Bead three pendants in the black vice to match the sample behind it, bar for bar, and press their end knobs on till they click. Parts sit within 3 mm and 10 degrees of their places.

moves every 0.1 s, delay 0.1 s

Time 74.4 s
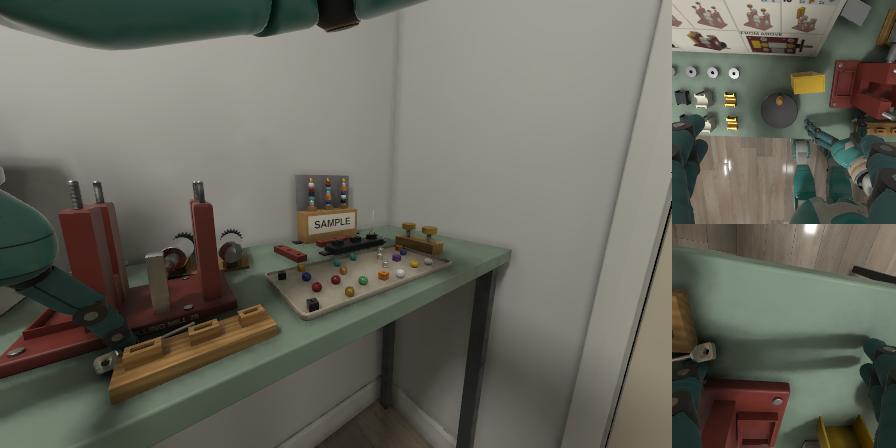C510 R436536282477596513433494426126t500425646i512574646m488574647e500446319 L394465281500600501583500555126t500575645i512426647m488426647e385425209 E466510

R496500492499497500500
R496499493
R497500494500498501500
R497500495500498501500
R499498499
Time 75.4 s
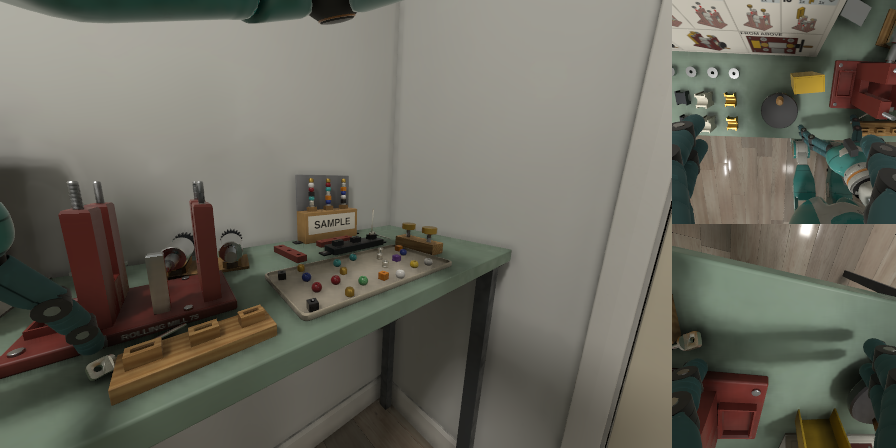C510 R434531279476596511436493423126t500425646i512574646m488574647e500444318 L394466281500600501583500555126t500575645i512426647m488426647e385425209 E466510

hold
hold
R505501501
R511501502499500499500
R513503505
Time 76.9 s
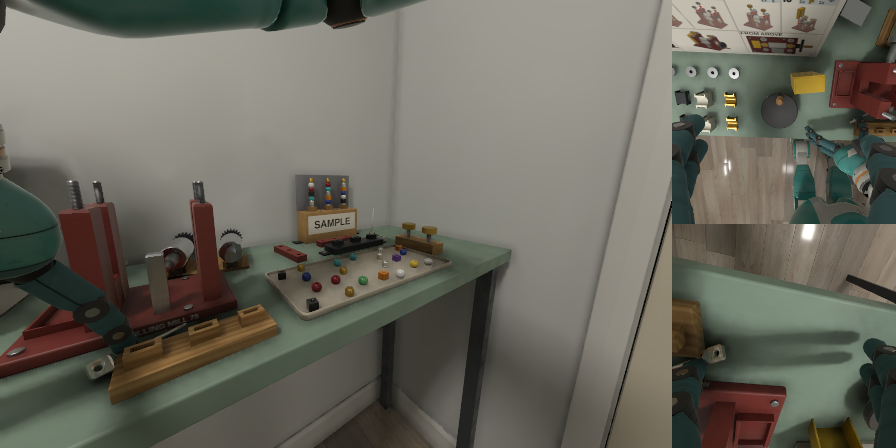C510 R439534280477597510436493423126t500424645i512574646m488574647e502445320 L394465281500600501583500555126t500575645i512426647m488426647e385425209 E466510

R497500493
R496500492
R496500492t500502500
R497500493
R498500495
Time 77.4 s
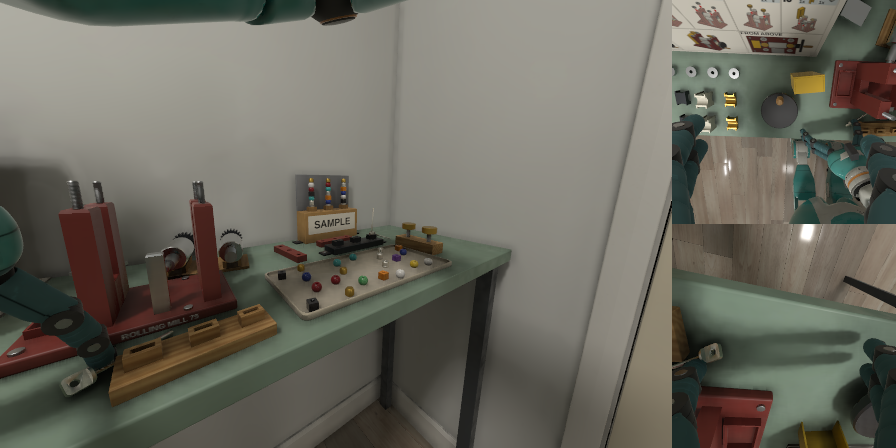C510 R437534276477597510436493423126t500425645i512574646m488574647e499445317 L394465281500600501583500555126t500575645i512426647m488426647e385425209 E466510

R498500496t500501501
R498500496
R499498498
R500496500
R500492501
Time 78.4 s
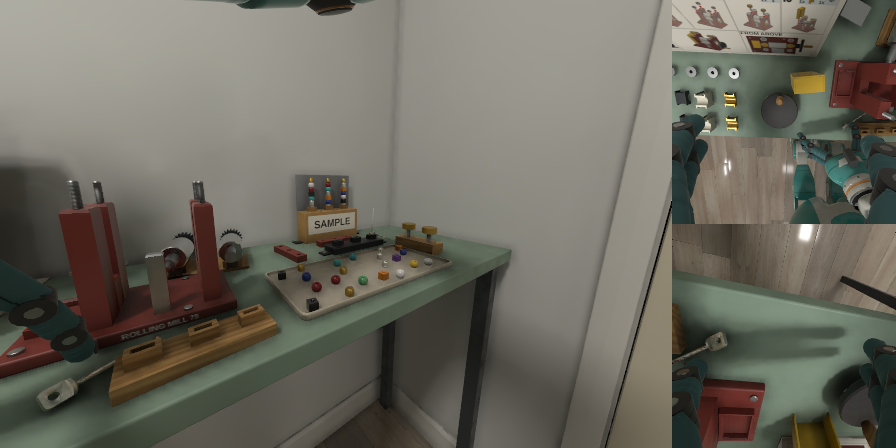C510 R436531275477597510436493423126t500425646i512574647m488574647e499443317 L394465281500600501583500555126t500575645i512426647m488426647e385425209 E466510

R501495501499504498500t500504500i500496500m500496500
R503490502497509497500t500512500i500488500m500488500
R506488505496513495500i500488500m500488500
R510489508496516494500t500510499i500489499m500489499e506494502
R512491510495517494500t500507500i500489500m500489500e509493504
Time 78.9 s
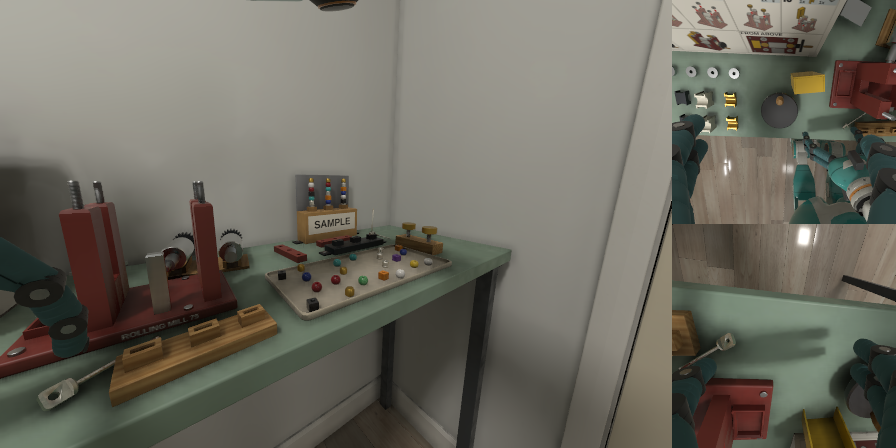C510 R439526277485598509423494437107t500437646i512561647m488561647e501441318 L394466281500600501583500555126t500575645i512426647m488426647e385425209 E466510

R513494510495516494500t500506500i500488500m500488500
R514497511495516494500t500506500i500488500m500488500
R515500511495516493500t500506499i500488500m500488500
R512502510496514494500t500507499i500488500m500488500
R509504507497511496500t500508500i500488500m500488500
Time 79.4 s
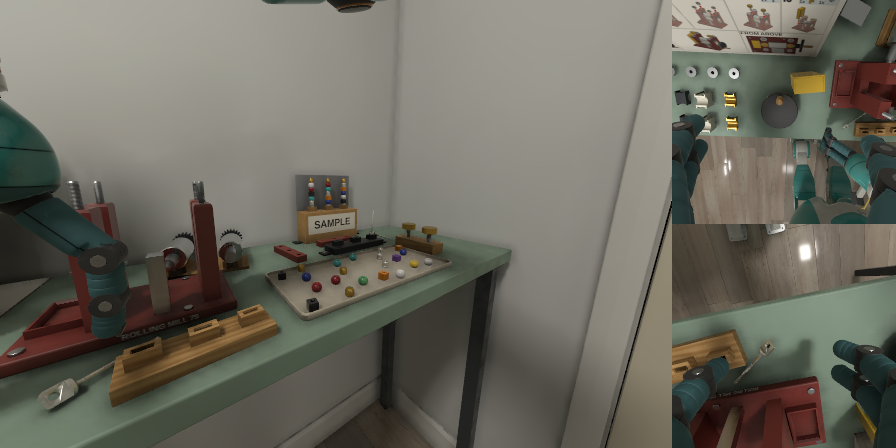C510 R447525282498600502407499462080t500447645i512544647m488543647e506441321 L394466281500600501583500555126t500575645i512426647m488426647e385425209 E466510

R505504504498507498500t500509500i500488500m500488500
R502502501499502499500t500510500i500488500m500488500
Rt500509500i500488500m500488500
Rt500509500i500488500m500488500
Rt500512500i500488500m500488500
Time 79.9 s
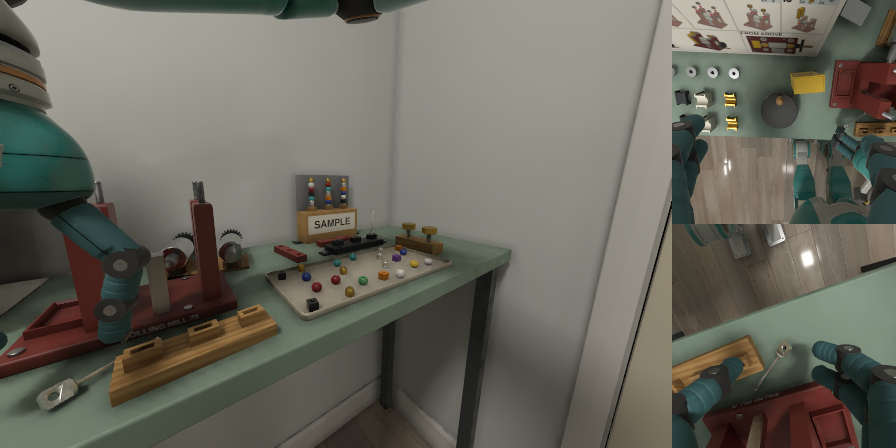C510 R448526283500600500405500468052t500459646i512528647m488528647e507442322 L394466281500600501583500555126t500575645i512426647m488426647e385425209 E466510

Rt500512500i500489500m500493500
R500501500t500512500i500495500m500495500
Rt500512500i500496500m500496500
Rt500512500
Rt500508498i500492498m500492498
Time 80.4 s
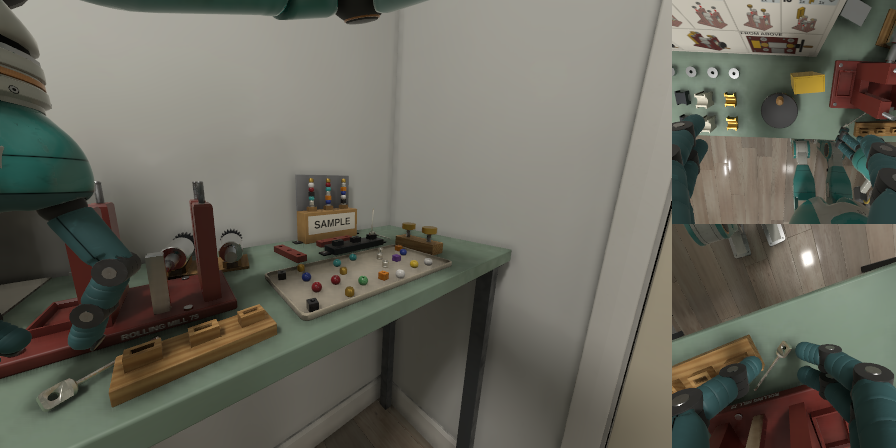C510 R448526283500600500405500468024t500476646i512517647m488518647e507442322 L394466281500600501583500555126t500575645i512426647m488426647e385425209 E466510

R500501500t500503500i500499500m500499500
Rt500508497i500494498m500494498
R500501500t500518493i500488495m500488495
R500501500t500500501i500503501m500502501
R500501500i500506502
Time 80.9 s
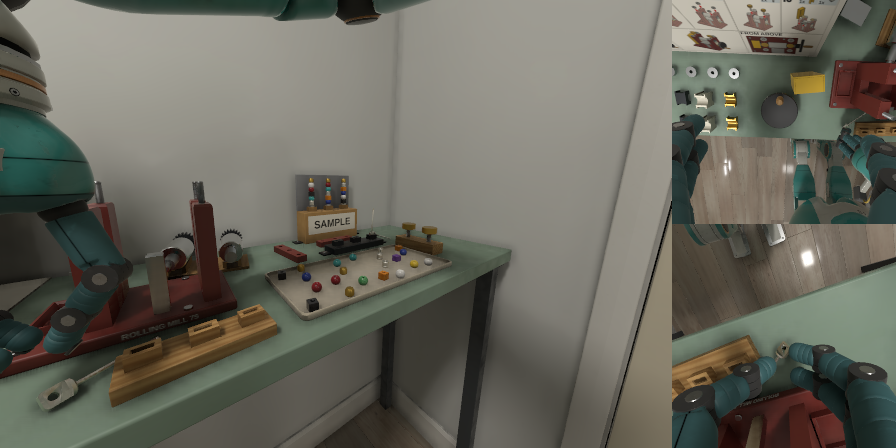C510 R448526283500600500405500468000t500492641i512507644m488508644e507442322 L394466281500600501583500555126t500575645i512426647m488426647e385425209 E466510

R500501500
R500501500m500504501
R500501500
R500502500
hold
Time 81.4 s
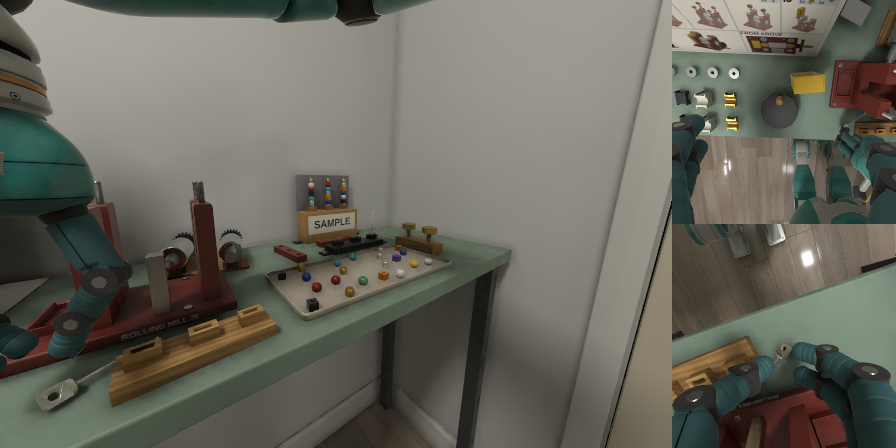C510 R448527283500600500405500468016t500483646i512515647m488516647e507443323 L394465281500600501583500555126t500575645i512426647m488426647e385425209 E466510

R500501500
R500501500
R500502500
R500502500
R500502500
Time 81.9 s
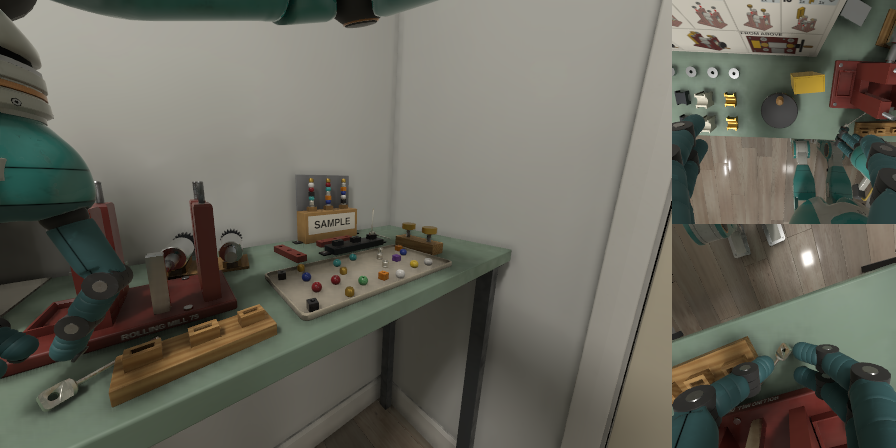C510 R448528283500600500405500468016t500483646i512515647m488516647e507443323 L394466281500600501583500555126t500575645i512426647m488426647e385425209 E466510

R500502500
R500502500
R500502500
R500502500
R500502500
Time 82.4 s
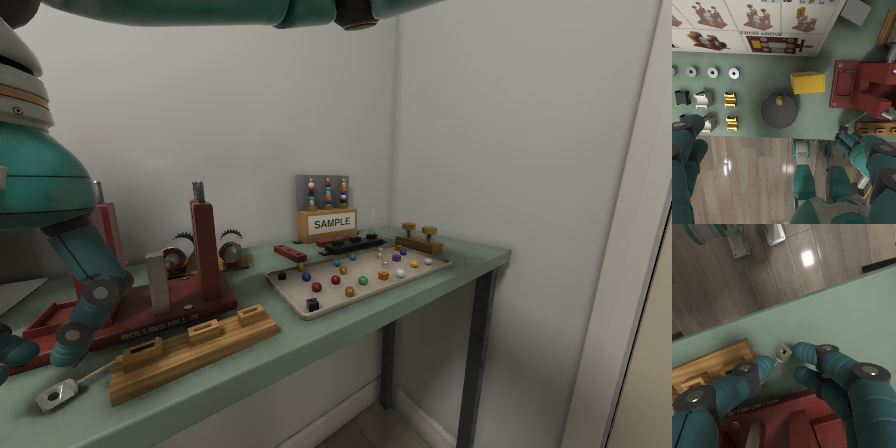C510 R448529283500600500405500468016t500483646i512515647m488516647e506444323 L394466281500600501583500555126t500575645i512426647m488426647e385425209 E466510

R500502500
R500502500
hold
hold
hold
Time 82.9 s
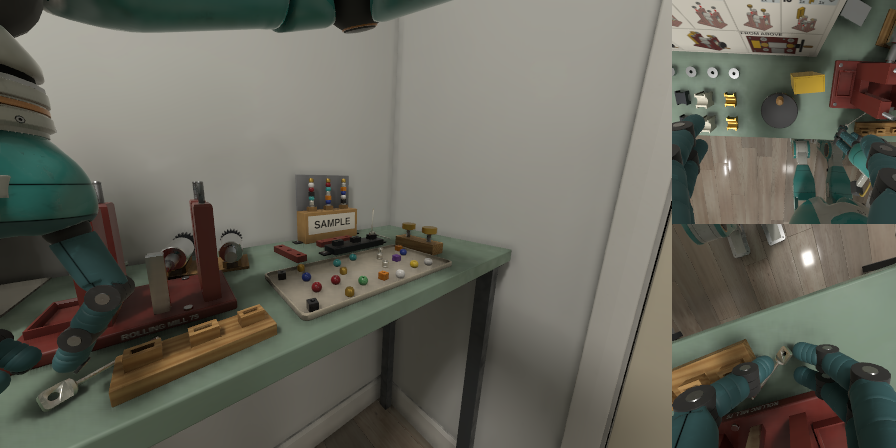C510 R448530283500600500405500468016t500483646i512515647m488516647e506444323 L394466281500600501583500555126t500575645i512426647m488426647e385425209 E466510

R500507501
R500514501499501500500e497506500
R500513500
R500509500
R500507500
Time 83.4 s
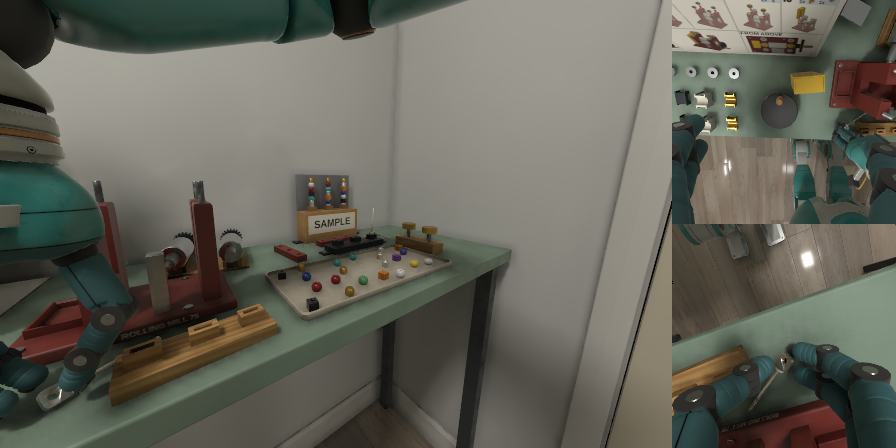C510 R448535283500600500405500469016t500483646i512515647m488516647e505446323 L394465281500600501583500555126t500575645i512426647m488426647e385425209 E466510

R500507500
R500506500
R500504500
R500502500
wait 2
R500501500t500505500i500495500m500495500
R500500500
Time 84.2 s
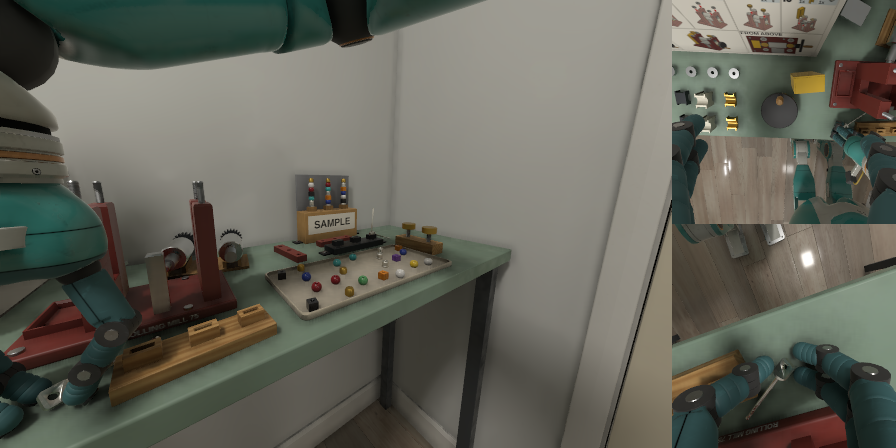C510 R448537283500600500405500469015t500483646i512515647m488515647e505448323 L394465281500600501583500555126t500575645i512426647m488426647e385425209 E466510

R500499500t500505500i500495500m500495500
Rt500505500i500495500m500495500
Rt500505500i500495500m500495500
Rt500505500i500495500m500494500
Rt500505500i500495500m500495500
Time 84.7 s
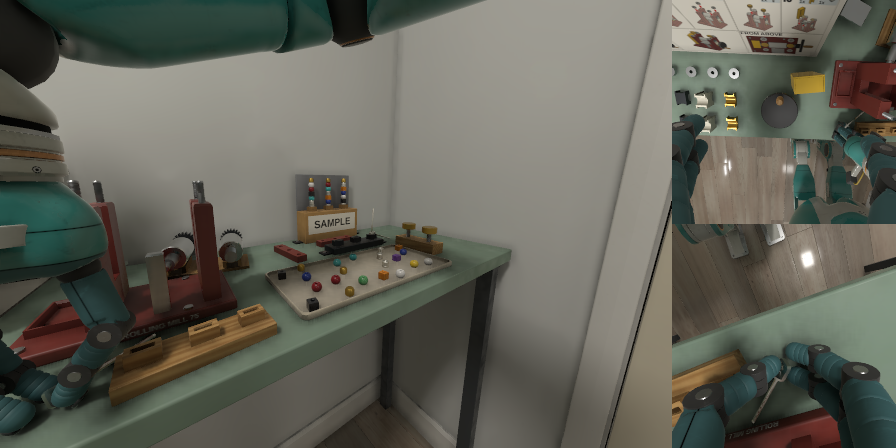C510 R448536283500600500405500469000t500491646i512507647m488508647e505448323 L394465281500600501583500555126t500575645i512426647m488426647e385425209 E466510

Rt500503499i500498499m500497499
Rt500505497i500497498m500496497
hold
Rt500506498i500496499m500494498
Rt500504499i500498500m500495499
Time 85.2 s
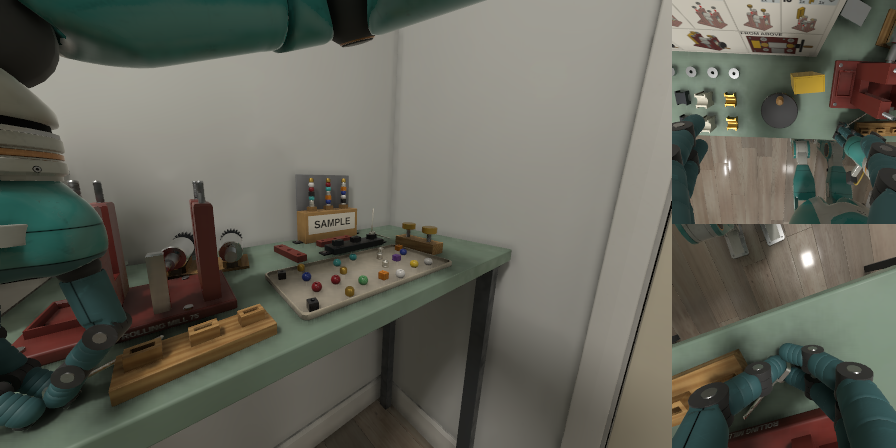C510 R448536283500600500405500469000t500493645i512504645m488507646e505448323 L394465281500600501583500555126t500575645i512426647m488426647e385425209 E466510

Rt500503499
Rt500503499i500499500
hold
hold
hold
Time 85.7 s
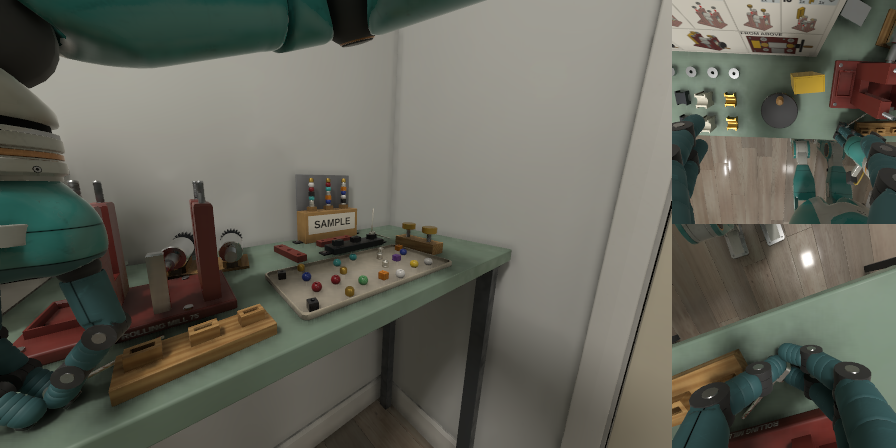C510 R448536283500600500405500469000t500493646i512503646m488506647e505448323 L394465281500600501583500555126t500575645i512426647m488426647e385425209 E466510

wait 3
R500496500
R500492500
R500491500
R500491500
R500491500
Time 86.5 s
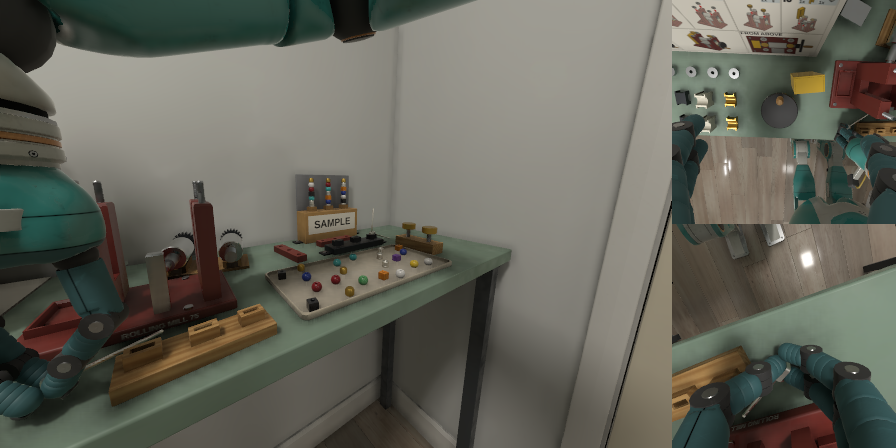C510 R448533283500600500405500469000t500493646i512503646m488506647e506446323 L394465281500600501583500555126t500575645i512426647m488426647e385425209 E466510

R500492500
R500495500
hold
hold
hold
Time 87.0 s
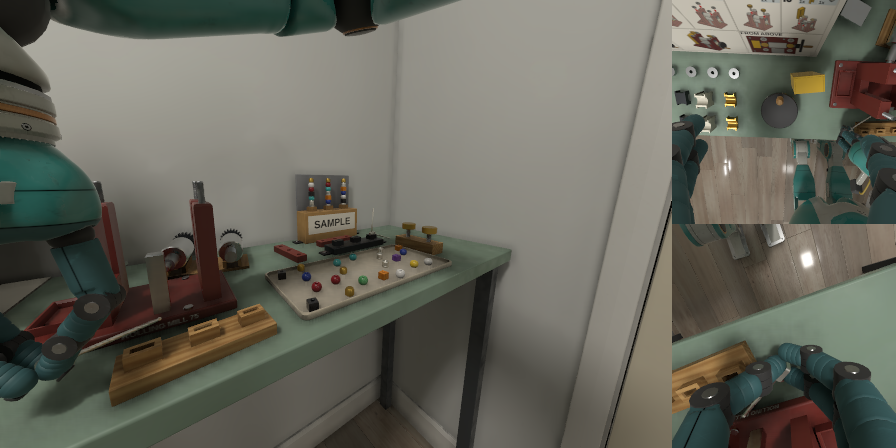C510 R448531283500600500405500469000t500493646i512503646m488506647e506445323 L394465281500600501583500555126t500575645i512426647m488426647e385425209 E466510

R506492504500504500500
R514485508500508500500e516485504
R525485516500511500500
R534490522500514499500
R537494527500516499500
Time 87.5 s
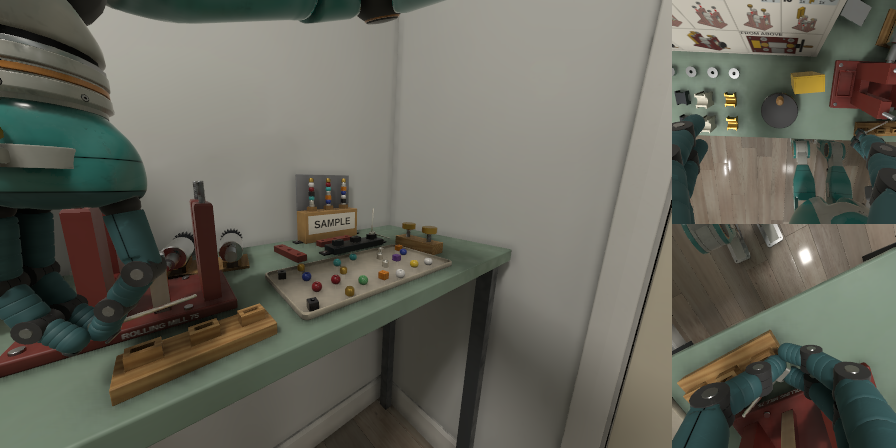C510 R460524291500600500401500488000t500493646i512503646m488506647e518439327 L394465281500600501583500555126t500575645i512426647m488426647e385425209 E466510

R536497530500516500500e544493513
R533499533500516500500
R531500536500516499500
R527502538500513499500
R523502541500510499500
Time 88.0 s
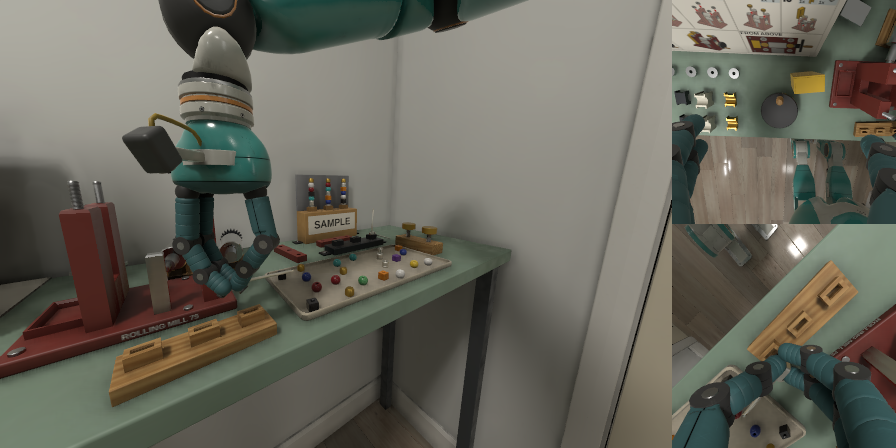C510 R476524308500600499401500513000t500493646i512503646m488506647e542439333 L394466281500600501583500555126t500575645i512426647m488426647e385425209 E466510

R517501543e529504503
R512501545501502500500e522503501
R506502546501500500500e515506502
R500503546e505509503
R493503546e495508503
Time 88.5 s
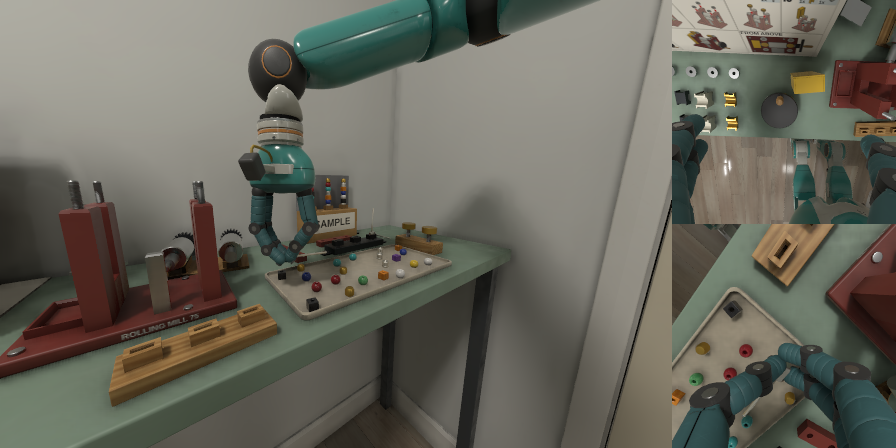C510 R481525335500600499402500518000t500493646i512503646m488506647e552442334 L394465281500600501583500555126t500575645i512426647m488426647e385425209 E466510

R488504545e487508503
R483505543e481510503
R479507539e476513503
R481511528e476512502
R486512518t500504498
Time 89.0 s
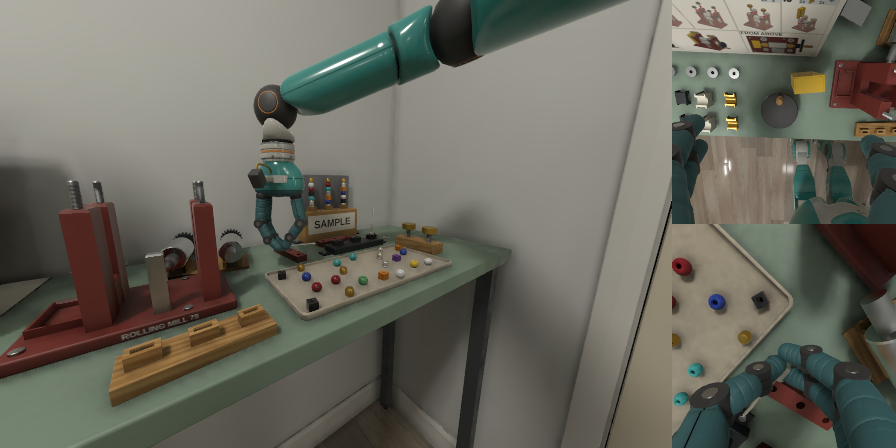C510 R472529354500600499402500518000t500493646i512503646m488506647e542448336 L394465281500600501583500555126t500575645i512426647m488426647e385425209 E466510

R493509509
hold
Rt500503499
hold
R500501500
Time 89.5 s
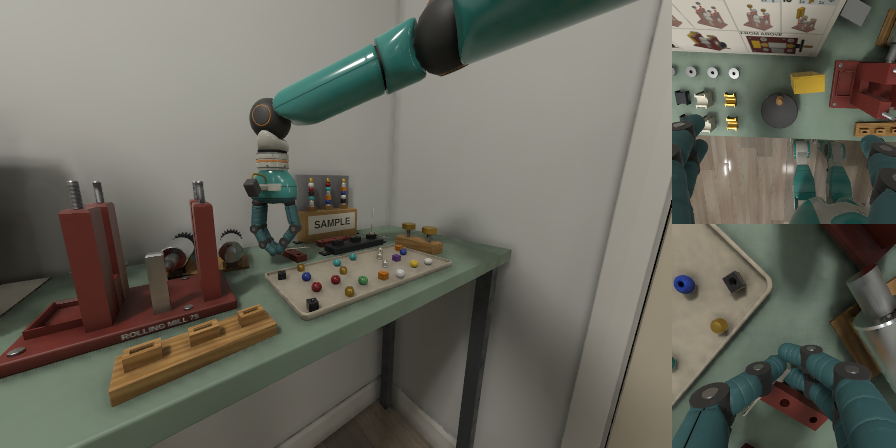C510 R471531356500600500402500518000t500493646i512503646m488506647e540450336 L394465281500600501583500555126t500575645i512426647m488426647e385425209 E466510

R500505500
R500509499
R500509499
R500506499
R500504499
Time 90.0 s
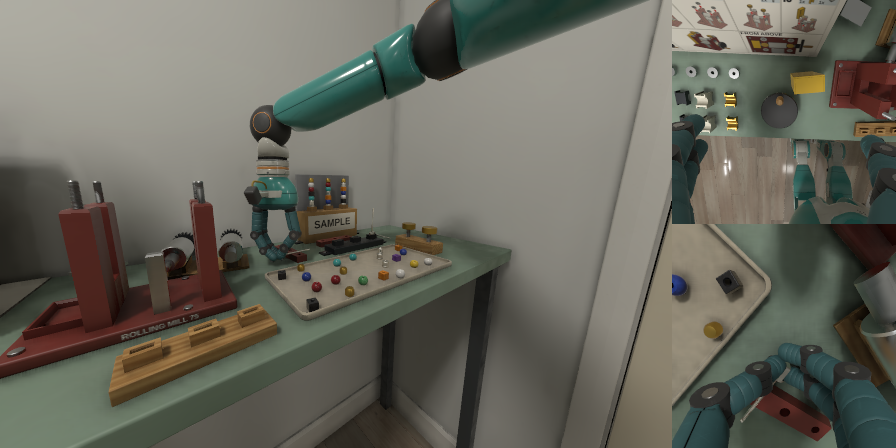C510 R471535356500600500402500518000t500493646i512503646m488506647e539452337 L394465281500600501583500555126t500575645i512426647m488426647e385425209 E466510

R500504500
R500504500
R500504500
hold
hold
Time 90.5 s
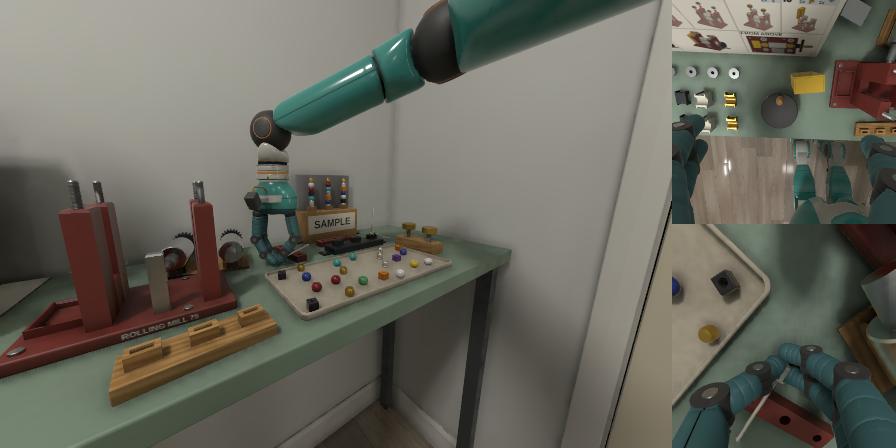C510 R471536356500600500402500518000t500493646i512503646m488506647e539453337 L394465281500600501583500555126t500575645i512426647m488426647e385425209 E466510

hold
Rt500502499m500498499
Rt500501500i500499500m500499500
Rt500498500i500502500m500502500
Rt500497500i500503500m500503500
Rt500496500i500505500m500504500
Rt500492500i500509501m500508500
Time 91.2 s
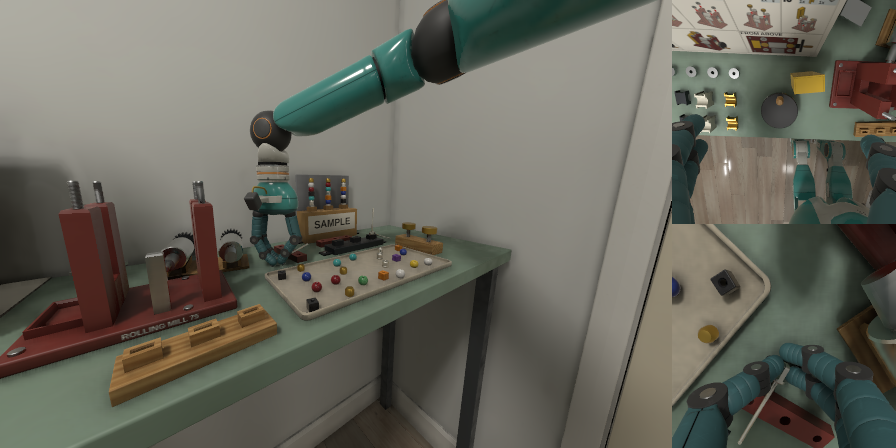C510 R471536356500600500402500518002t500489646i512507646m488509647e539453337 L394465281500600501583500555126t500575645i512426647m488426647e385425209 E466510

Ri500509501
Ri500507500
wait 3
Rm500500499
hold
hold
R500499500
R500496500
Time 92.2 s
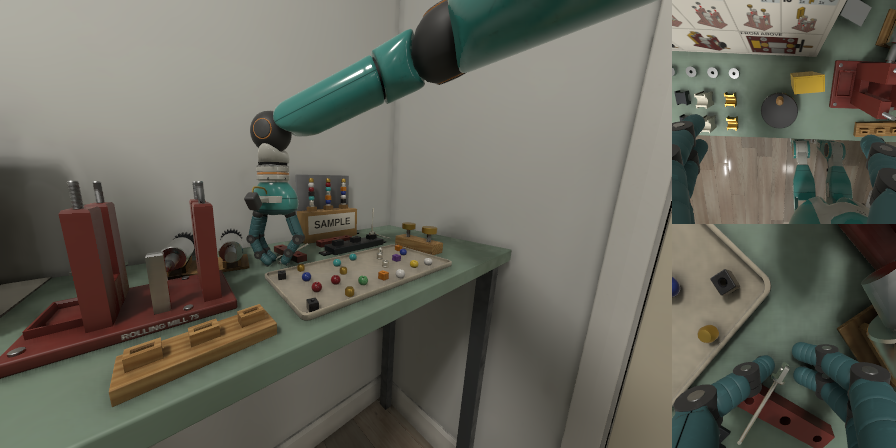C510 R471536356500600500402500518015t500483646i512515646m488515646e539453337 L394465281500600501583500555126t500575645i512426647m488426647e385425209 E466510

R500491500
R500487500
R500483500
R500479500
R501482501500505500500
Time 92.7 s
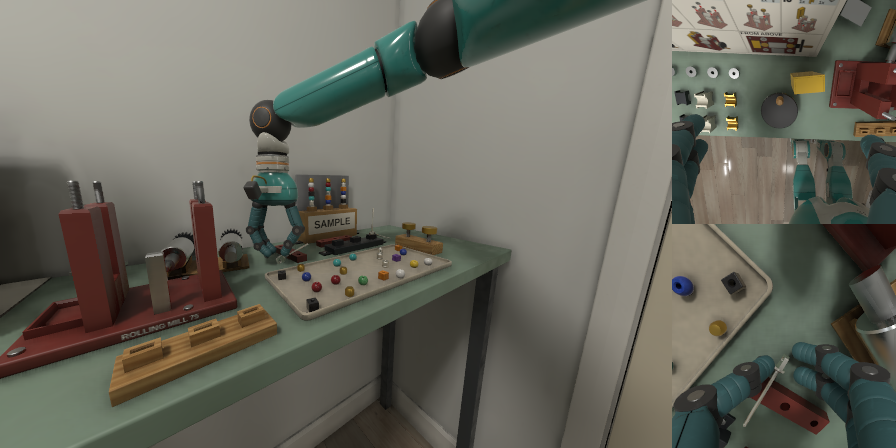C510 R471530356500600500402500518015t500483646i512515646m488515646e540449336 L394465281500600501583500555126t500575645i512426647m488426647e385425209 E466510

R504491503500513500500e505492498
R506497505500517500500e504495499
R506500505500519500500e505496499
R506500505500519500500
R506499506500519500500
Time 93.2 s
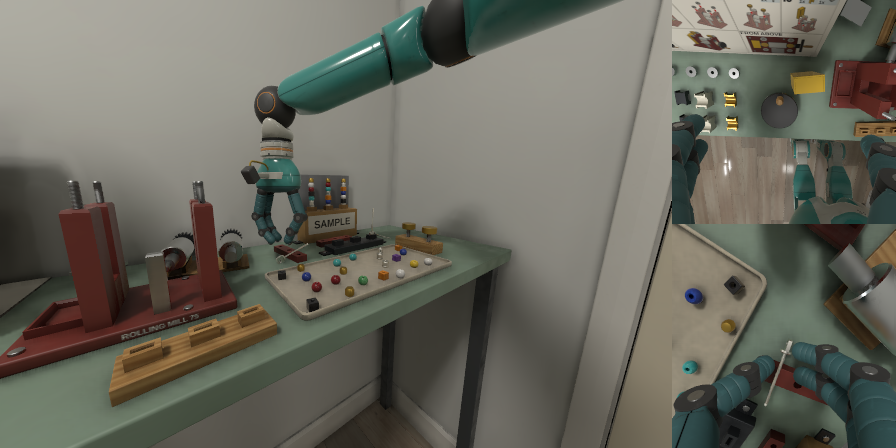C510 R473526358500600500410500543015t500483646i512515646m488515646e542447336 L394465281500600501583500555126t500575645i512426647m488426647e385425209 E466510

R507500506500519500500
R507500506500519500500
R507500505500519500500
R506500505500519500500
R506500505500519500500e502496499
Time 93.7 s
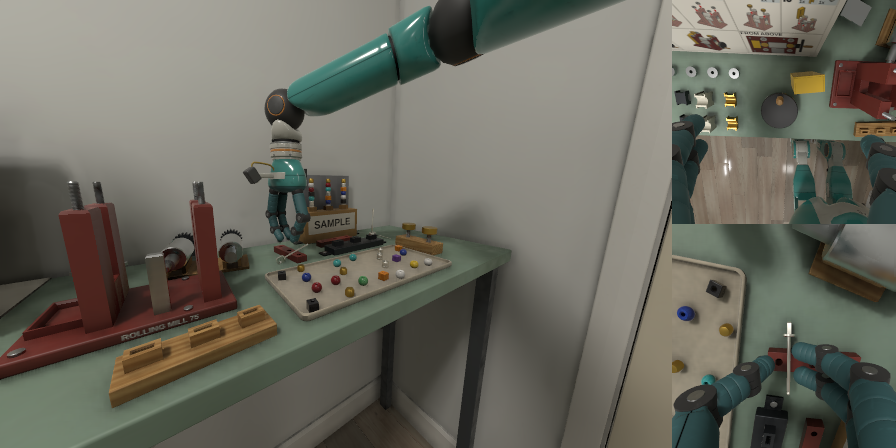C510 R477526361500600500434500575015t500483646i512515646m488515646e545447336 L394466281500600501583500555126t500575645i512426647m488426647e385425209 E466510

R506501506500519500500
R506501505500519500500
R507501505500519500500
R507501505500519500500
R506501505500519500500
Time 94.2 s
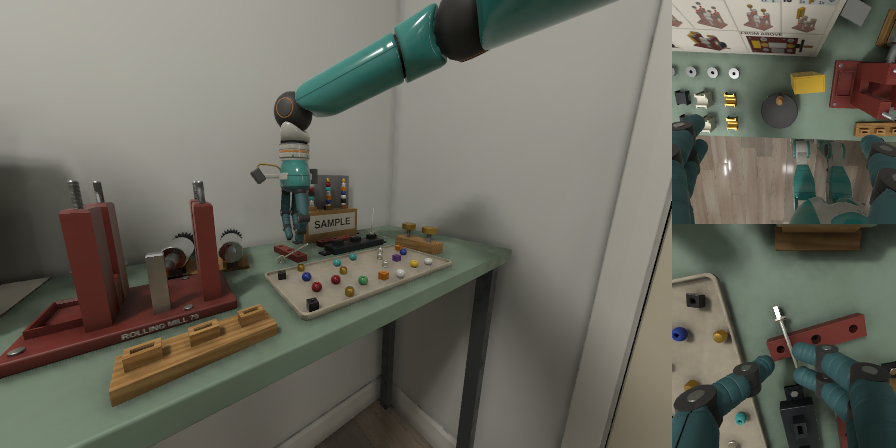C510 R481526364500600500465499594015t500483646i512515646m488515646e547446336 L394465281500600501583500555126t500575645i512426647m488426647e385425209 E466510

R506501505500519500500
R506501506500519500500e502497499
R506501505500517500500e501496499
R505501504500514500500
R503501503500510500500
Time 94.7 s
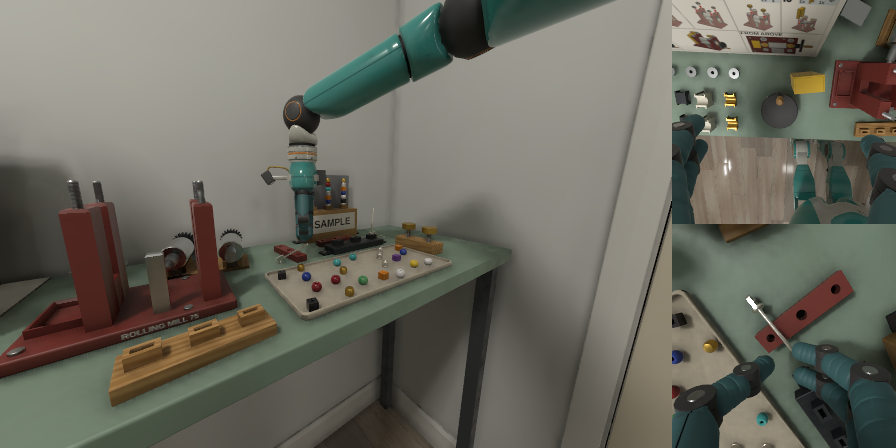C510 R483527367500600500495499600015t500483646i512515646m488515646e548445335 L394465281500600501583500555126t500575645i512426647m488426647e385425209 E466510

R502501501500505500500
hold
hold
hold
R499503501
R499507502499499499500
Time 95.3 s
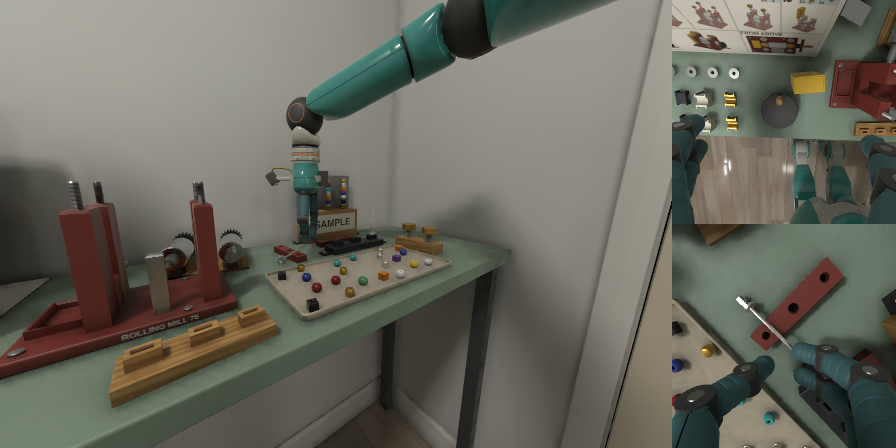C510 R484527367499600501502499600015t500483646i512515646m488515646e549445335 L394466281500600501583500555126t500575645i512426647m488426647e385425209 E466510

R499509503
R499509502
R499509501
R500508501
hold
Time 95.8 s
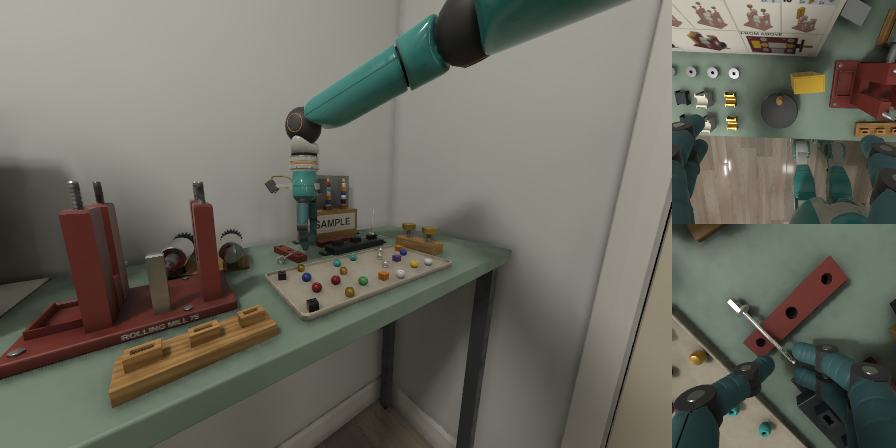C510 R484532368500600500501500600015t500483646i512515646m488515646e547448336 L394466281500600501583500555126t500575645i512426647m488426647e385425209 E466510

R500502500
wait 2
Rt500505499i500496500m500497500
Rt500506499m500496500
Rt500506500i500496500
Rt500504500i500495500m500496500
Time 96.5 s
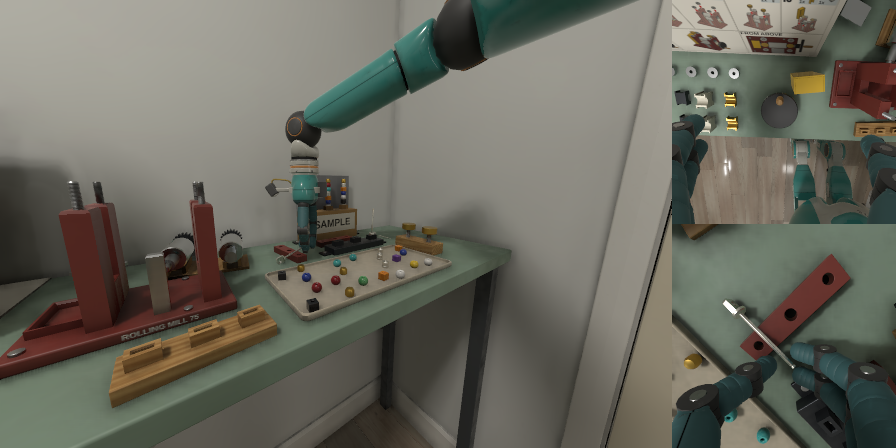C510 R484533368500600500501500600008t500488645i512512646m488513646e546448336 L394466281500600501583500555126t500575645i512426647m488426647e385425209 E466510

Rt500504500m500496500
Rt500505500i500495500m500496500
Ri500495500m500496500
Rt500503500m500496500
Rt500501499i500499499m500500499
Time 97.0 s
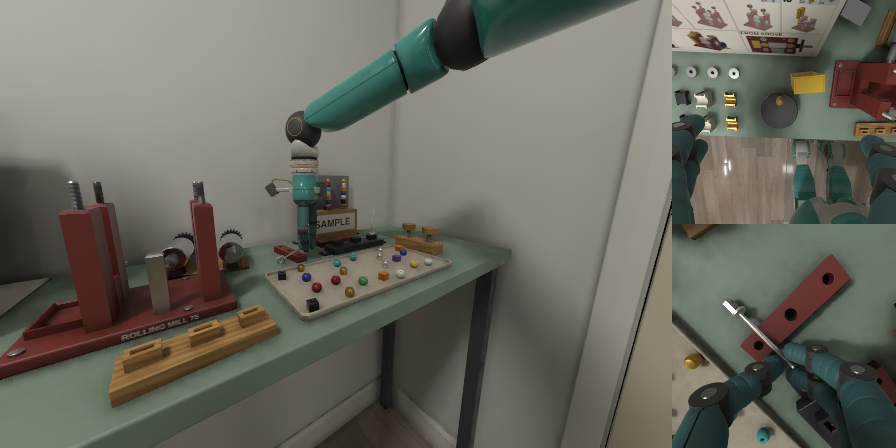C510 R484533368500600500501500600000t500493646i512507647m488507646e546448336 L394466281500600501583500555126t500575645i512426647m488426647e385425209 E466510

Rt500502499i500499499
Rm500501500
R500499500i500498499
R499498499
R499496499
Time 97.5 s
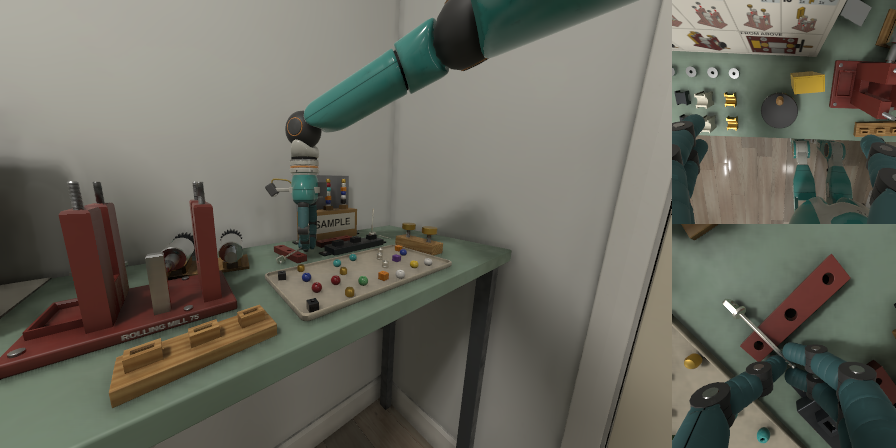C510 R484532368500600500501500600000t500493645i512507647m488508646e547448336 L394466281500600501583500555126t500575645i512426647m488426647e385425209 E466510

R498494498
R497492497
R496491497
R495491497
R495491495
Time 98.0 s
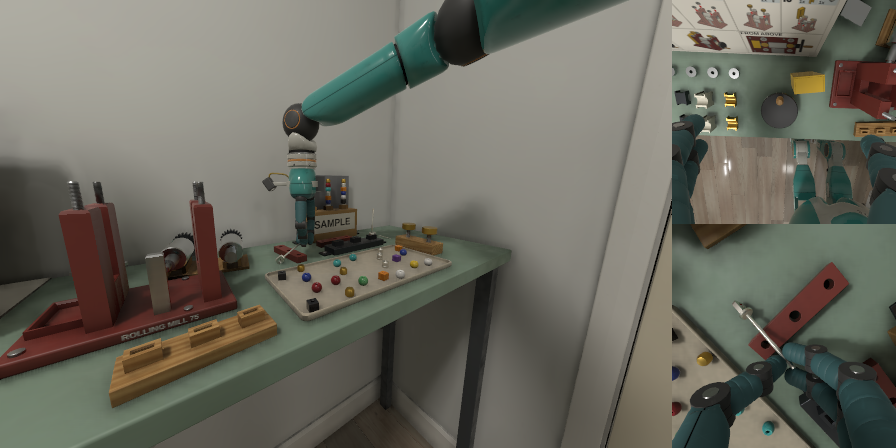C510 R482529367500600500501500600000t500494645i512507647m488508646e546446336 L394466281500600501583500555126t500575645i512426647m488426647e385425209 E466510

R495491495
R494492495
R493493495
R494494495m500499500e495492497
R494494495e494494498
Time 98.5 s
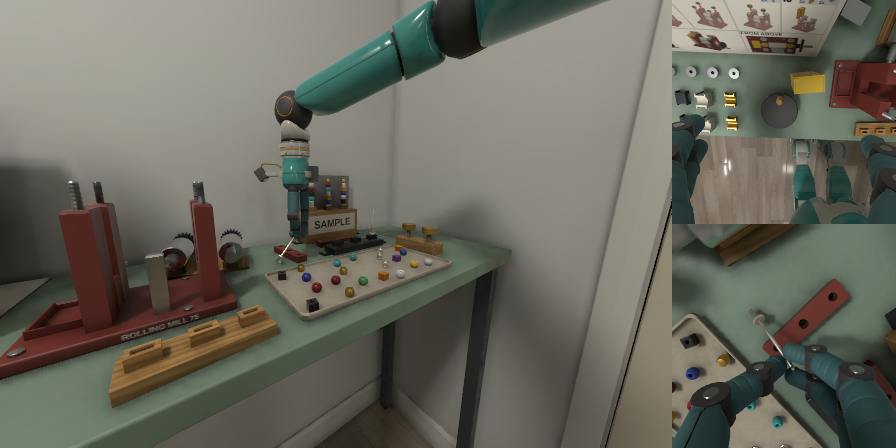C510 R479524364500600500501500600000t500494645i512506646m488508646e544443335 L394466281500600501583500555126t500575645i512426647m488426647e385425209 E466510

R494495494
R495496495
R496494497
R497492498
R499491499
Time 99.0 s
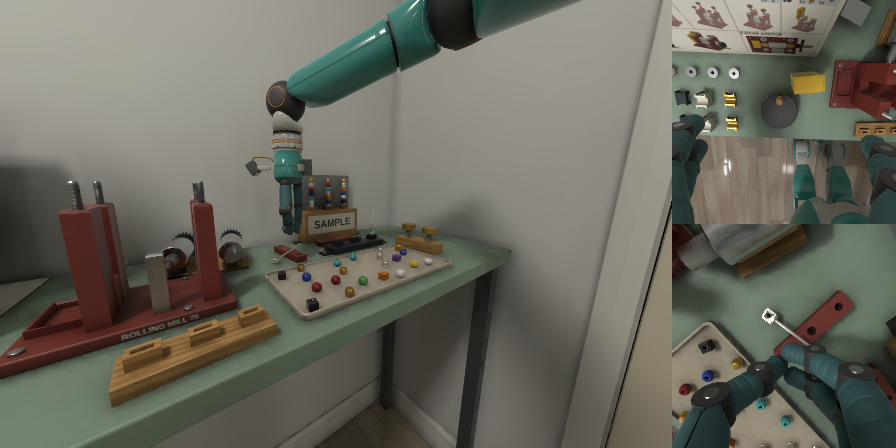C510 R476521362500600500501500600000t500494645i512506646m488507646e543442334 L394466281500600501583500555126t500575645i512426647m488426647e385425209 E466510

R500491500
R500491500
R500492500
R500495500
hold
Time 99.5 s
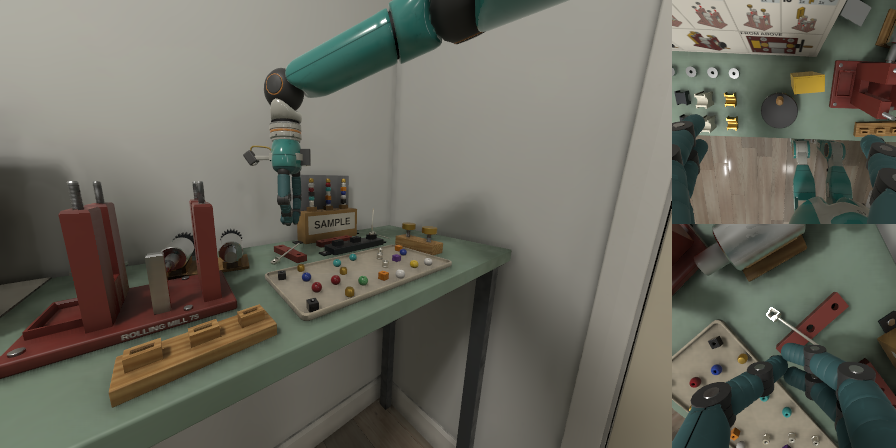C510 R476516362500600500501500600000t500494645i512506646m488507646e544440334 L394466281500600501583500555126t500575645i512426647m488426647e385425209 E466510

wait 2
Rt500497501i500502501m500503501
Rt500481506i500519505m500519505
Rt500461508i500537507m500537507
Rt500444502i500556502m500558501
Rt500454497i500552496m500544498
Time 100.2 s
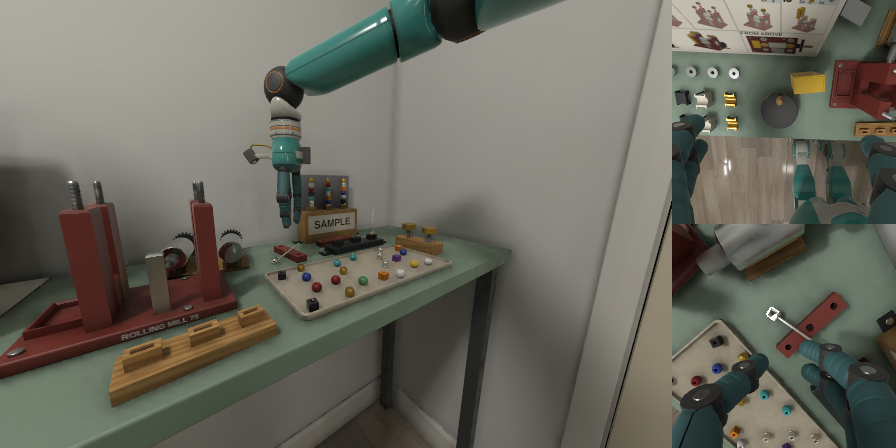C510 R476516362500600500501500600063t500460653i512539653m488540653e544440334 L394466281500600501583500555126t500575645i512426647m488426647e385425209 E466510

Rt500467493m500529495
Rt500482495m500516495
Rt500492497
Rt500496499
R500500500500496500500t500507499i500493499m500494499
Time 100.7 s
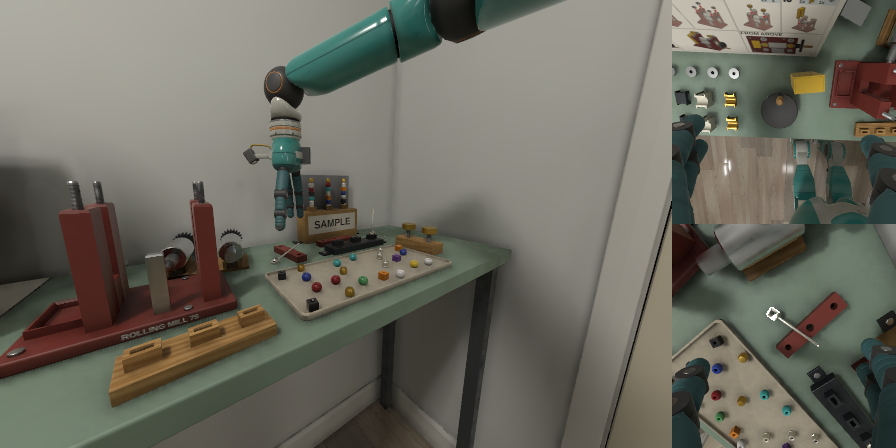C510 R476516362500600500501500600126t500426646i512573647m488573647e544440334 L394466281500600501583500555126t500575645i512426647m488426647e385425209 E466510

R500500500500490500500t500511499i500489499m500489499
R500500500500483500500i500490499m500490499
R500499500500476500500t500509499i500490499m500490499e502501500
R500500500500470500500t500507500i500488500m500489500
R500500500500464500500t500506500i500488500m500488500
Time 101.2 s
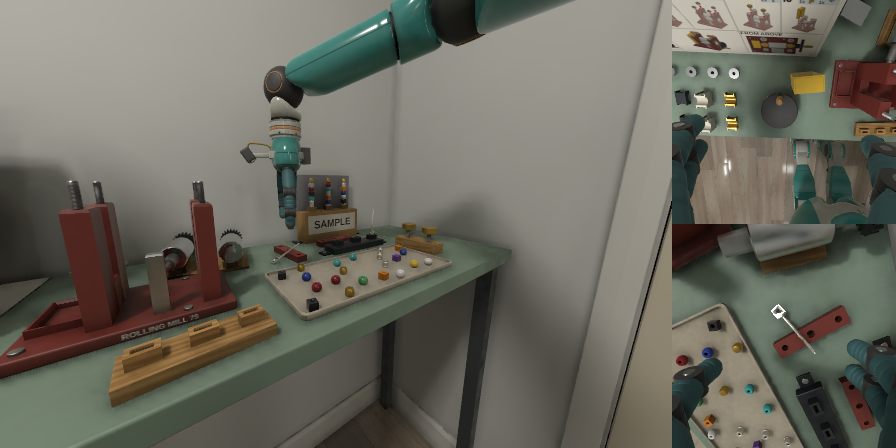C510 R476516361500600500465500594099t500441646i512557646m488557646e544442334 L394466281500600501583500555126t500575645i512426647m488426647e385425209 E466510

R500500501500462500500t500506500i500488500m500488500e501503501
R500500501500461500500t500506499i500488495m500488496
R500499500500460501500t500507499i500488491m500488491
R501500500499461500500t500508500i500487485m500486485e503504501
R501500500500461500500t500509497i500488488m500488487
